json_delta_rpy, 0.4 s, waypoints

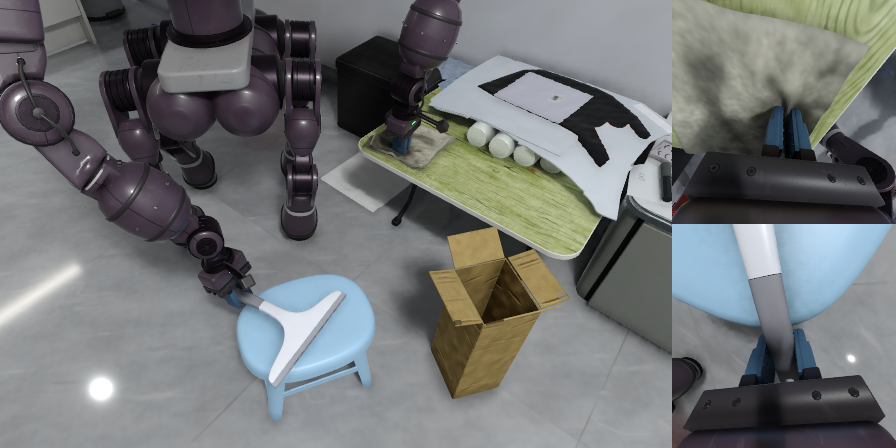R 521 33 215, 18 25 -95, 79 -61 -1, 26. L 142 458 310, -1 -1 -100, 75 -66 0, 7. Camera 1117 208 1053, -69 5 -72, 9 100 -1

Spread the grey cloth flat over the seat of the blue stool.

{"right": {"position": {"x": 0.0, "y": 0.0, "z": -0.1}, "grip": 0.00}, "left": {"position": {"x": 0.6, "y": 0.8, "z": 21.3}, "rotation": {"roll": 0.1, "pitch": -0.1, "yaw": 0.0}, "grip": 0.06}}
